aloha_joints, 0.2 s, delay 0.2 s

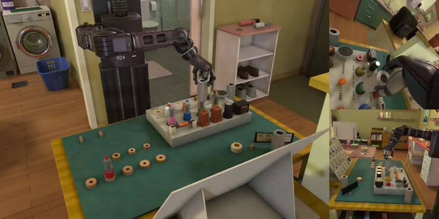R joints 97 -7 -90 83 74 -61 39, 443 249 201, 1 -1 -100, 54 84 -1, 36, tips 13 13 104, 20 61 106, 5 62 105, -9 36 47, -18 35 43. Torso joints 629. Base. Camera 1367 -146 640, -85 21 -49, 27 96 -4
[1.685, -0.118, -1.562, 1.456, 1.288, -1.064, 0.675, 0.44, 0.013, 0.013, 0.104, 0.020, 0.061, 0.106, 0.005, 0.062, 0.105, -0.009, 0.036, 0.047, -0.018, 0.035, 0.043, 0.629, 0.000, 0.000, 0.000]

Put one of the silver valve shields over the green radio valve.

[1.585, -0.117, -1.632, 1.467, 1.175, -1.005, 0.716, 0.25, 0.015, 0.035, 0.100, 0.018, 0.049, 0.102, 0.005, 0.054, 0.103, -0.009, 0.036, 0.047, -0.018, 0.035, 0.044, 0.629, 0.000, 0.000, 0.000]
